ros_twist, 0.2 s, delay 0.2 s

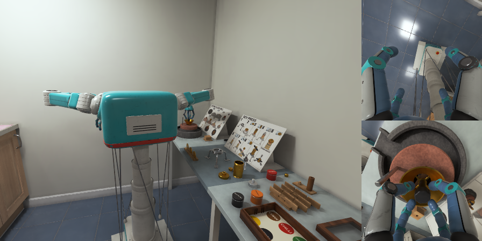R 433 -550 163, -1 -1 -100, -25 -97 1, 38, tips 0 -25 123, 25 0 123, 0 26 123, -25 0 123. L 331 201 170, 1 0 -100, 85 -52 1, 106, tips 0 60 123, 60 0 123, 0 -59 123, -60 0 123. Base. Camera -1037 193 532, 89 -40 -23, -40 -92 2

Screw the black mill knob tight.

right_twist: {linear: {x: -0.002, y: 0.003, z: 0.000}, angular: {x: 0.01, y: -0.01, z: 2.10}}
right_gripper: {position: 0.038}
right_thumb: {thumb_x: 0.000, thumb_y: 0.000, thumb_z: 0.000}
right_index: {index_x: 0.000, index_y: 0.000, index_z: 0.000}
right_middle: {middle_x: 0.000, middle_y: 0.000, middle_z: 0.000}
right_ring: {ring_x: 0.000, ring_y: 0.000, ring_z: 0.000}
left_twist: {linear: {x: 0.000, y: 0.000, z: 0.000}, angular: {x: 0.00, y: 0.00, z: 0.00}}
left_gripper: {position: 0.107}
left_thumb: {thumb_x: 0.000, thumb_y: 0.000, thumb_z: 0.000}
left_index: {index_x: 0.000, index_y: 0.000, index_z: 0.000}
left_middle: {middle_x: 0.000, middle_y: 0.000, middle_z: 0.000}
left_ring: {ring_x: 0.000, ring_y: 0.000, ring_z: 0.000}
cmd_vel: {linear: {x: 0.000, y: 0.000}, angular: {z: 0.00}}
